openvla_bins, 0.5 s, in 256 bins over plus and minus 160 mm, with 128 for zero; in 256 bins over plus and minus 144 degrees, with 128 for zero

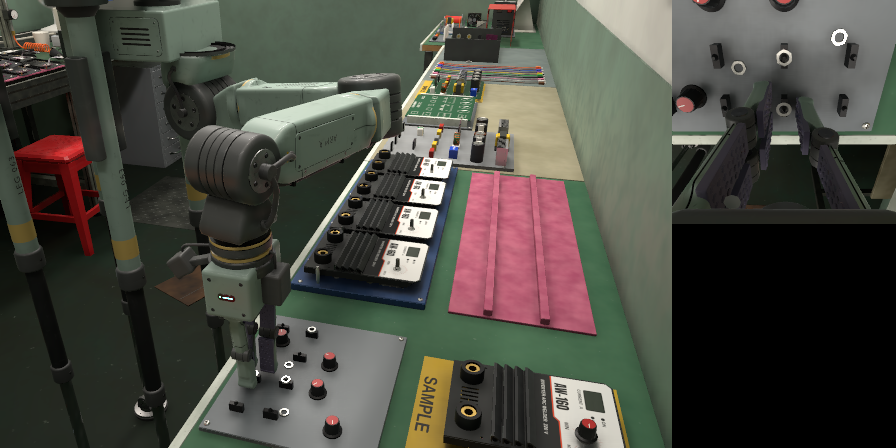R -96 162 643, 1 89 45, -28 43 -86, 19. Base. Camera 1264, 0 -89 -45

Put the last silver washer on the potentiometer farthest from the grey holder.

128 128 128 128 128 128 19 128 128 128
